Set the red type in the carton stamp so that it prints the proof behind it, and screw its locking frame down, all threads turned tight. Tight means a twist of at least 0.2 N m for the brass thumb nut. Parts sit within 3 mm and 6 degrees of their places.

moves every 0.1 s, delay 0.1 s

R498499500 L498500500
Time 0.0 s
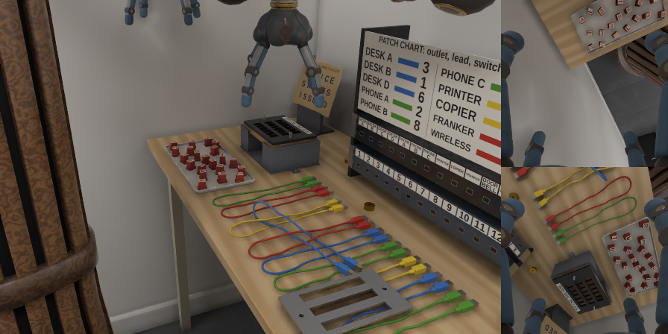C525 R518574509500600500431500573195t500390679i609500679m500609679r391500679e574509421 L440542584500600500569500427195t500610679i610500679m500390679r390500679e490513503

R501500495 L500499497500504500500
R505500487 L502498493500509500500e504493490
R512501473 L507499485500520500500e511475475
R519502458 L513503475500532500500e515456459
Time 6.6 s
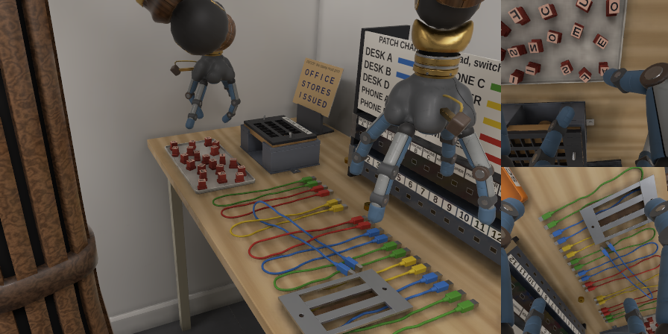C525 R565587411500600500431500573195t500390679i609500679m500609679r391500679e539471321 L473613578500600500408500540059t500546679i645500658m500467680r355500659e475534474

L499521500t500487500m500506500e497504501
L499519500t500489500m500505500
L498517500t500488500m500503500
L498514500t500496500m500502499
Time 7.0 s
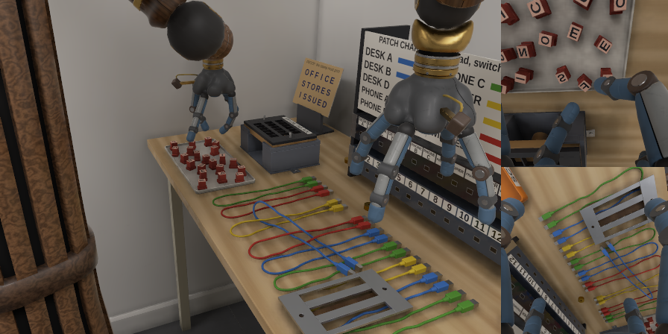C525 R565587411500600500431500573195t500390679i609500679m500609679r391500679e539471321 L473623578500600500408500540034t500530679i645500658m500477679r355500659e473536475

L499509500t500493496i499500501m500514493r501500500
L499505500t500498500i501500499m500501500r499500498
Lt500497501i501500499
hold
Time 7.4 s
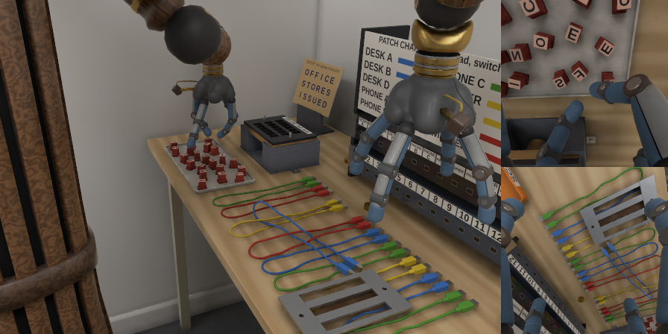C525 R565587411500600500431500573195t500390679i609500679m500609679r391500679e539471321 L473626578500600500408500540022t500523678i645500659m500481678r359500662e471538476

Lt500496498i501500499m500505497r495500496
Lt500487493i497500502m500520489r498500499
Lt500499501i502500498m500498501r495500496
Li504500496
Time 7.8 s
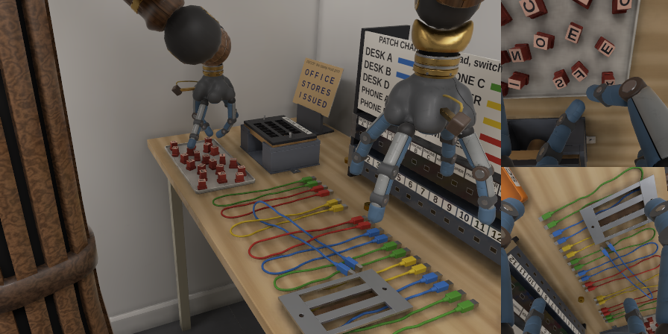C525 R565587411500600500431500573195t500390679i609500679m500609679r391500679e539471321 L473626578500600500408500540004t500515675i641500662m500491673r357500660e471538476

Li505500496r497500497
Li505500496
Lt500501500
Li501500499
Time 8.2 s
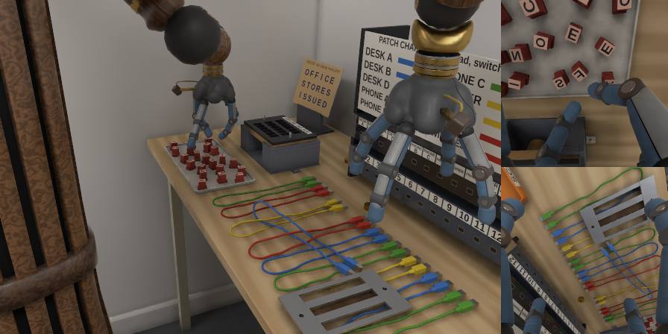C525 R565587411500600500431500573195t500390679i609500679m500609679r391500679e539471321 L473626578500600500408500540022t500521679i644500659m500479679r354500658e471538476

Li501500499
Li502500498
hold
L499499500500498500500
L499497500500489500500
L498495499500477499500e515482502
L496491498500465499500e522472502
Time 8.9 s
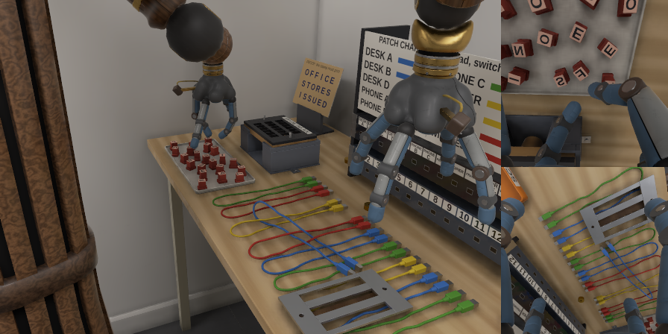C525 R565587411500600500431500573195t500390679i609500679m500609679r391500679e539471321 L473625578501600500403501523022t500521679i644500659m500479679r354500658e475535476

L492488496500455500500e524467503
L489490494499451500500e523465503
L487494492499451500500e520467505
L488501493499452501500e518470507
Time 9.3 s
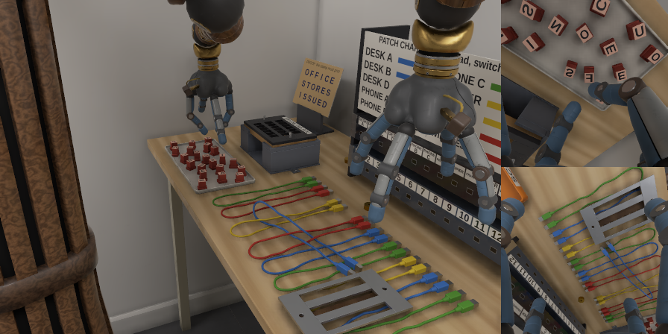C525 R565587411500600500431500573195t500390679i609500679m500609679r391500679e539471321 L469622575501600500411501454022t500521679i644500659m500479679r354500658e484520478

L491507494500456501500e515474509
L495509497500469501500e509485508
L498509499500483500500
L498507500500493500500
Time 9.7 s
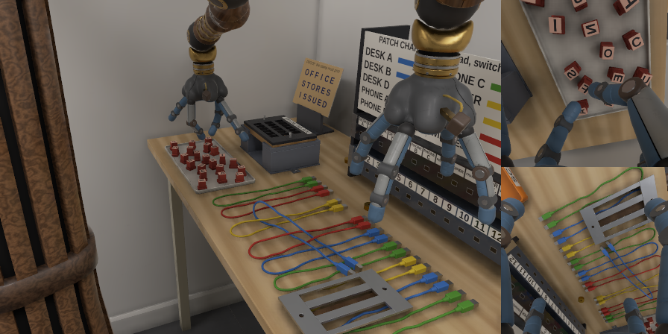C525 R565587411500600500431500573195t500390679i609500679m500609679r391500679e539471321 L467625574500600500442500418022t500521679i644500659m500479679r354500658e488513481

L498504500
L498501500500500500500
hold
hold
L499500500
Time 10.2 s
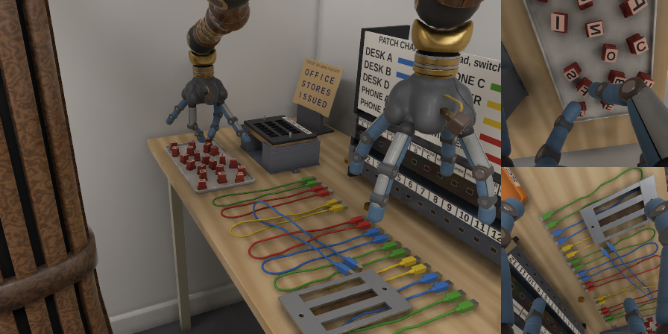C525 R565587411500600500431500573195t500390679i609500679m500609679r391500679e539471321 L467626574500600500445500416022t500521679i644500659m500479679r354500658e488514482

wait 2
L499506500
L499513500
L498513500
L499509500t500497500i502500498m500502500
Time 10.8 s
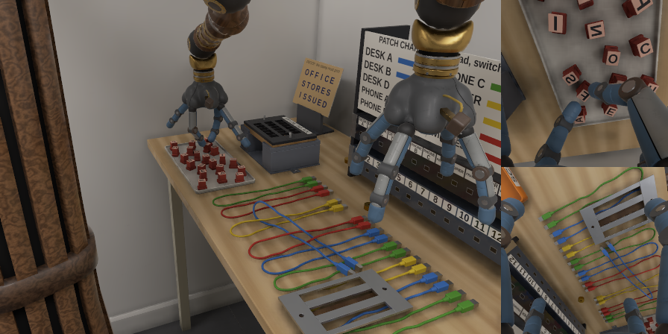C525 R565587411500600500431500573195t500390679i609500679m500609679r391500679e539471321 L467631574500600500445500416022t500521679i644500659m500479679r354500658e487516482

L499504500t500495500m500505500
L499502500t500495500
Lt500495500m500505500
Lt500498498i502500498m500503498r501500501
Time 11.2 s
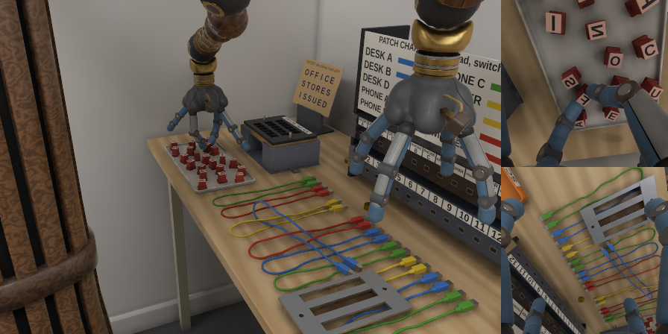C525 R565587411500600500431500573195t500390679i609500679m500609679r391500679e539471321 L467632574500600500445500416015t500517680i643500660m500482679r354500658e487517482

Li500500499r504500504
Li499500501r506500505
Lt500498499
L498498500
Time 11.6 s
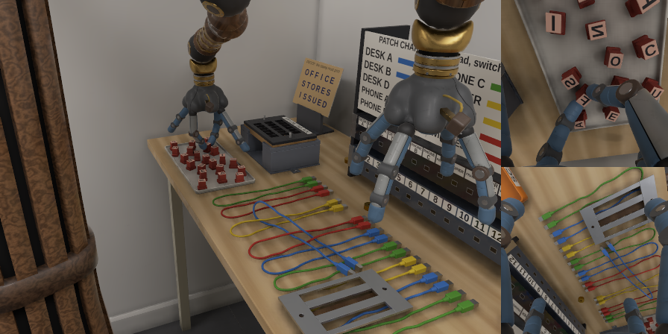C525 R565587411500600500431500573195t500390679i609500679m500609679r391500679e539471321 L467632574500600500445500416015t500517678i640500663m500482679r359500662e487517482

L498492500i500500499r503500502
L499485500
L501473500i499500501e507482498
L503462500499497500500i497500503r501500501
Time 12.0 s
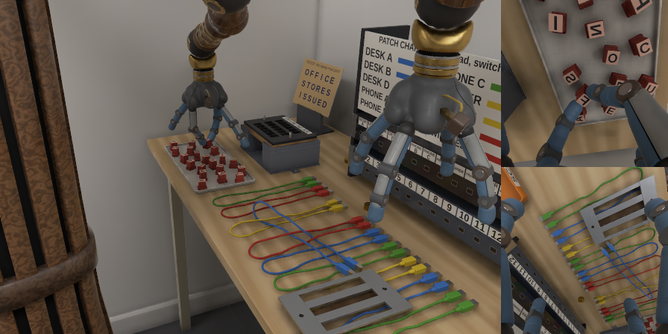C525 R565587411500600500431500573195t500390679i609500679m500609679r391500679e539471321 L467628574500600500445500416015t500517679i640500662m500482679r362500664e488515482

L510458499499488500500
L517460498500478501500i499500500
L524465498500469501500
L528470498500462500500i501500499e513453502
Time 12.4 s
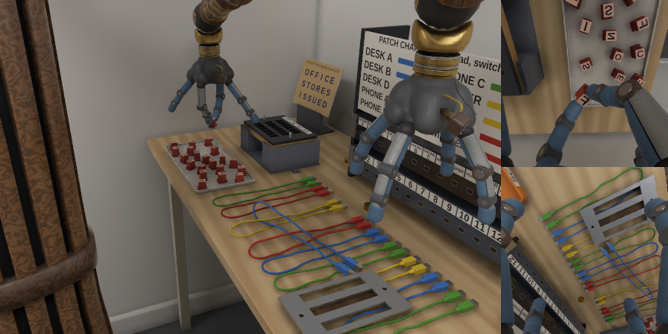C525 R565587411500600500431500573195t500390679i609500679m500609679r391500679e539471321 L473610573500600500467500406015t500517679i638500664m500482679r363500665e493502480

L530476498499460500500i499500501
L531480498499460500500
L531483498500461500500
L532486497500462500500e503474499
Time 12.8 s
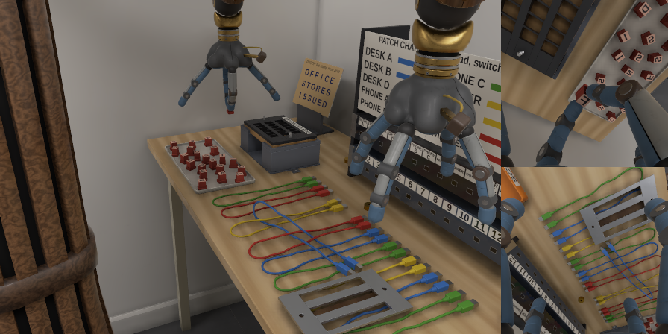C525 R565587411500600500431500573195t500390679i609500679m500609679r391500679e539471321 L487600572500600499526499403015t500517679i637500665m500482679r363500665e497484481

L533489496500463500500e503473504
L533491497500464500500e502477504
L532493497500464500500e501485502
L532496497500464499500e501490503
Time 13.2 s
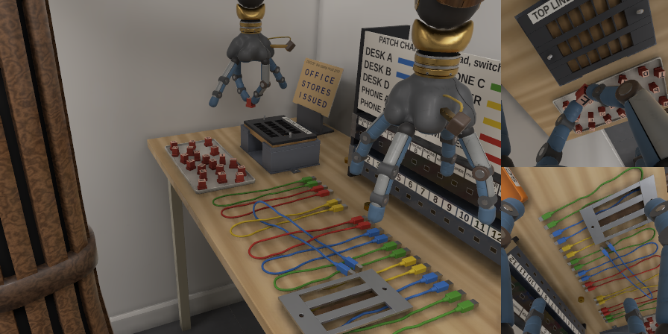C525 R565587411500600500431500573195t500390679i609500679m500609679r391500679e539470321 L502596571500600500574500432015t500517679i637500665m500482679r363500665e498472482

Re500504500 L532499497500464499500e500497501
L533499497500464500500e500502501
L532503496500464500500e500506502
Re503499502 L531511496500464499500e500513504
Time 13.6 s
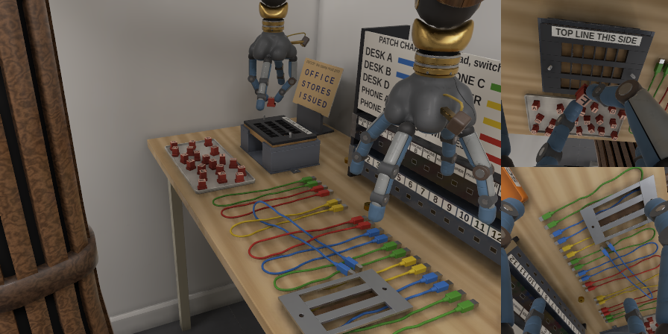C525 R565587411500600500431500573195t500390679i609500679m500609679r391500679e538471321 L517596569500600499598500481015t500517679i637500665m500482679r363500665e499470483

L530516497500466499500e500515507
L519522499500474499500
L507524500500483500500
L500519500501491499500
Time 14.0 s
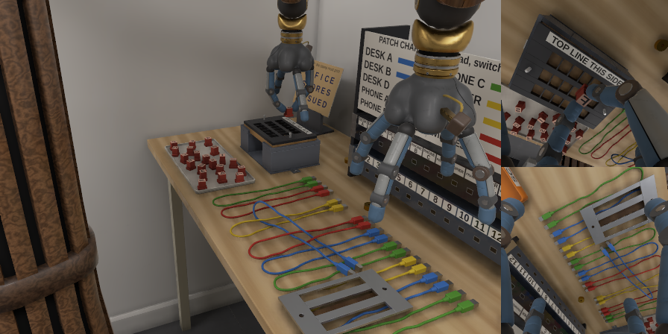C525 R565587411500600500431500573195t500390679i609500679m500609679r391500679e539470321 L528605569499600499596501528015t500517679i637500665m500482679r363500665e498478486

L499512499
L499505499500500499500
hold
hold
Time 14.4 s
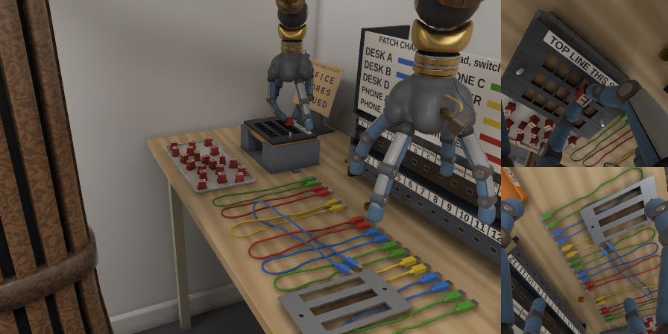C525 R565587411500600500431500573195t500390679i609500679m500609679r391500679e539470321 L528609568500600500595500530015t500517679i637500665m500482679r363500665e498481487

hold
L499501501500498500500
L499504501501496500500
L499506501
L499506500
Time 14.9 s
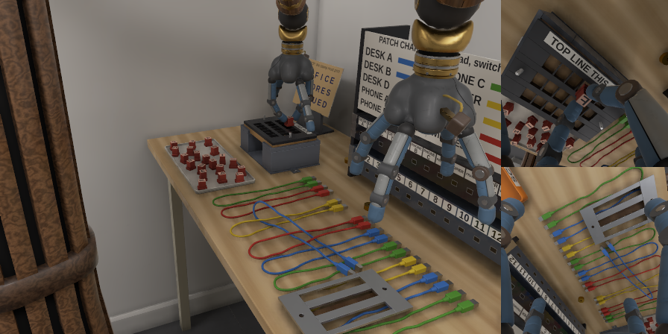C525 R565587411500600500431500573195t500390679i609500679m500609679r391500679e539470321 L528610569500600500594500533015t500517679i637500665m500482679r363500665e498482487

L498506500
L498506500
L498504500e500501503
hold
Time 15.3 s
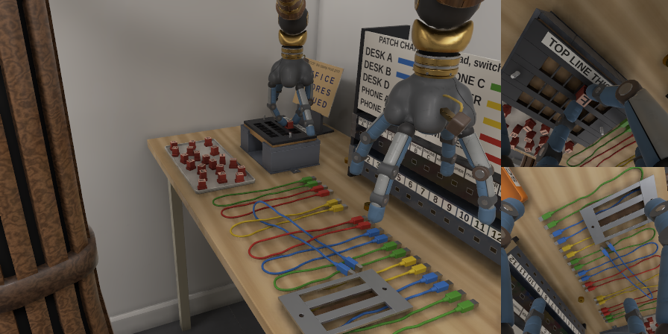C525 R565587411500600500431500573195t500390679i609500679m500609679r391500679e539470321 L528613569500600500594500533015t500517679i637500665m500482679r363500665e498484487

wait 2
Lm500502499
Lt500499500m500501500
Lt500501500m500499500
Lt500502500m500499500
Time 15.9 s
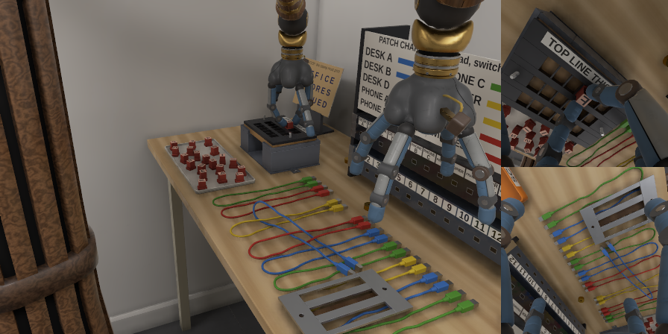C525 R565587411500600500431500573195t500390679i609500679m500609679r391500679e539470321 L528613569500600501594500533015t500517679i637500665m500482679r363500665e498483488

Lt500502500m500498500
Lt500502500
Li504500497r496500497
Lt500501500i506500495r494500495
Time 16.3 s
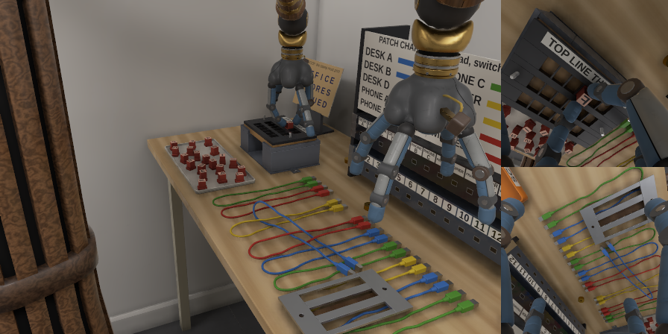C525 R565587411500600500431500573195t500390679i609500679m500609679r391500679e539470321 L528613569500600501594500533020t500520679i638500664m500480679r362500664e498483488

Li506500495r493500495
Li505500496r495500496
L499498500i503500497r497500497
L499490500i502500498
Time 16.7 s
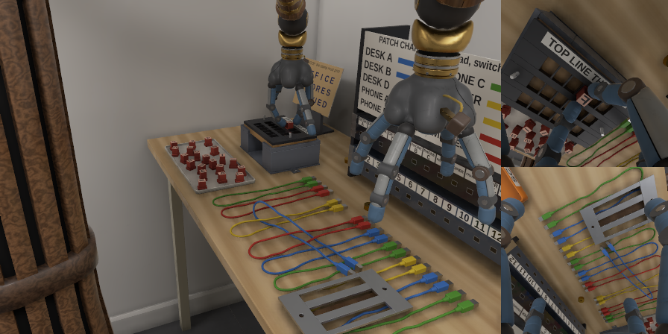C525 R565587411500600500431500573195t500390679i609500679m500609679r391500679e539470321 L528613569500600501594500533021t500520679i645500659m500480679r355500659e498483488

L496482499r499500499
L482478490499502500500
L466479480499505500500i503500497e499478476
L455489474500507500500e497482471
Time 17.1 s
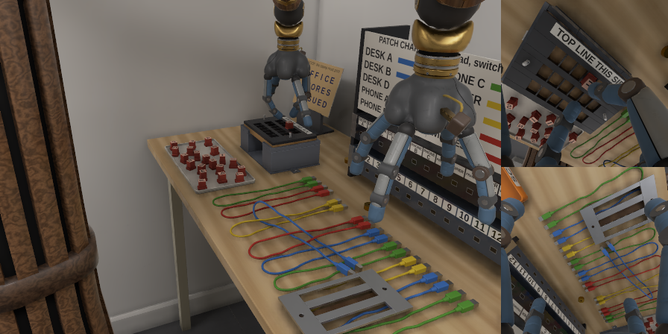C525 R565587411500600500431500573195t500390679i609500679m500609679r391500679e539470321 L523606566500600500595500531021t500520679i642500661m500480679r354500658e498479484

L450501471500508500500e496491474
L449512471500509501500i503500497e495501476
L451519472500508501500e494509477
L454526475500508501500i503500497e493519479
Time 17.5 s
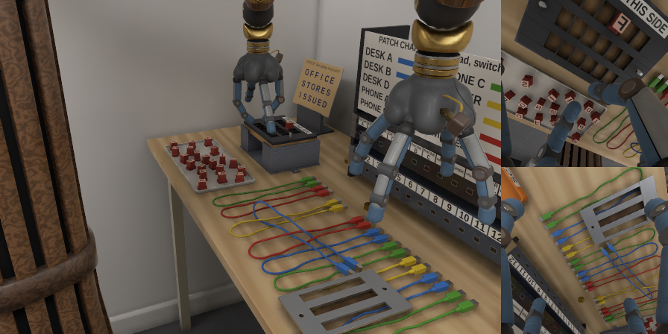C525 R565587411500600500431500573195t500390679i609500679m500609679r391500679e539471321 L503607553501600500598499519021t500520679i641500662m500480679r354500658e497473472

L460531478499508501500i503500497
L472533484499507500500i503500497
L484531492500506500500i507500494e491535490
L492523496e490532489
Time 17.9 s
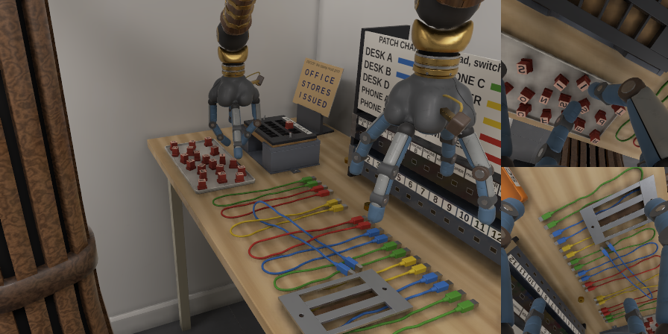C525 R565587411500600500431500573195t500390679i609500679m500609679r391500679e539470321 L488621545500600500600500508021t500520679i639500664m500480679r354500658e494483465

L497514499500501500500i507500493e492523491
L499507500i503500497
Li502500498
L499499500i503500498
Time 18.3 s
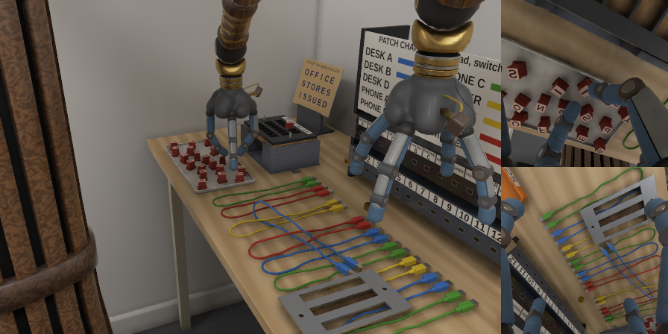C525 R565587411500600500431500573195t500390679i609500679m500609679r391500679e539471321 L487627545500600500600500506021t500520679i643500660m500480679r354500658e490494462

Li504500496
Li502500498
hold
L499501500
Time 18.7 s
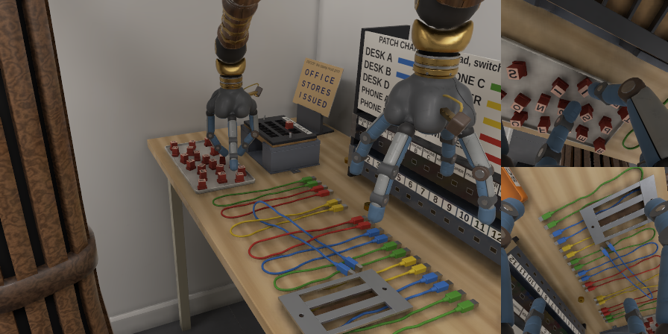C525 R565587411500600500431500573195t500390679i609500679m500609679r391500679e539470321 L487627545500600500600500506021t500520679i646500657m500480679r354500658e490494462

L499506500
L499512499
L499512499
L499509500t500497500m500503500
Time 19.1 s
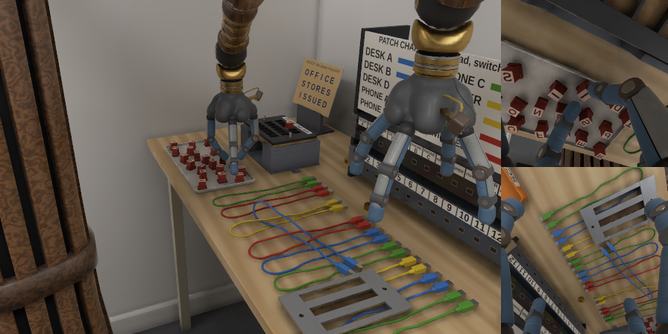C525 R565587411500600500431500573195t500390679i609500679m500609679r391500679e539470321 L487630544500600500600500506021t500520679i646500657m500480679r354500658e490496462

L500504500t500495500m500506500
L499501500t500495500
Lm500502499
L499500500t500498498i497500502m500504497r502500502
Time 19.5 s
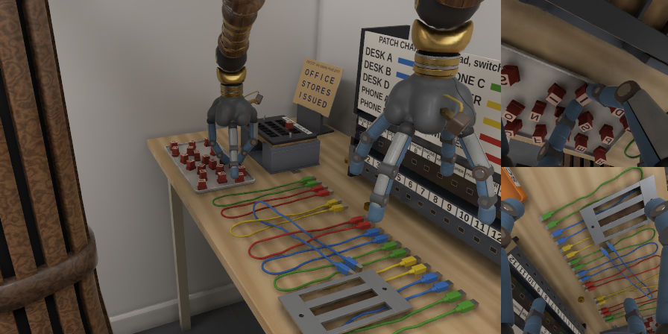C525 R565587411500600500431500573195t500390679i609500679m500609679r391500679e539470321 L488632544500600500600500506015t500517680i646500657m500482680r354500658e490498463

Li495500505r505500504
Li494500505r506500505
Li494500505r505500504
L498498500r504500503
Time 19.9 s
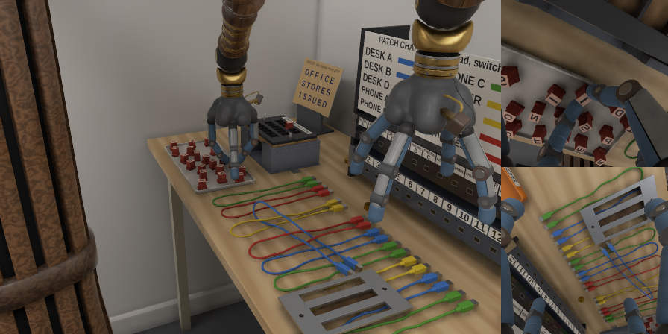C525 R565587411500600500431500573195t500390679i609500679m500609679r391500679e539470321 L488632544500600500600500506015t500517679i641500662m500483679r359500662e490498463

L498491500
L499482500
L503467503500498500500
L507455507500496500500
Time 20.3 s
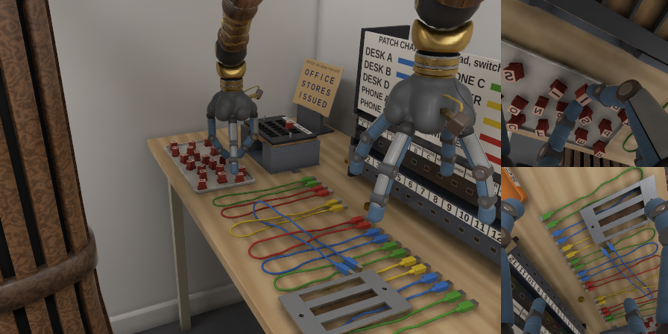C525 R565587411500600500431500573195t500390679i609500679m500609679r391500679e539470321 L488627544500600500600500506015t500517679i638500664m500483679r362500664e490495462

L516453513499492500500i499500501m500503499r501500501
L525458520499489500500
L534464527500488501500
L538471531500487501500
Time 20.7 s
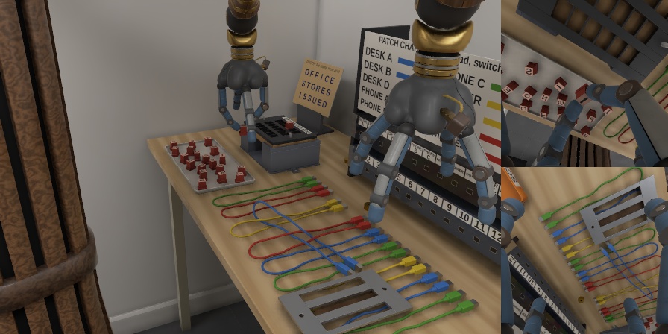C525 R565587411500600500431500573195t500390679i609500679m500609679r391500679e539471321 L499606553500600500598500522015t500517679i637500665m500483679r363500665e495478467

L541478532500487500500e508488529
L542485532500488500500e507495531
L542493532500488499500e506503533
L538503531500488499500e504513533
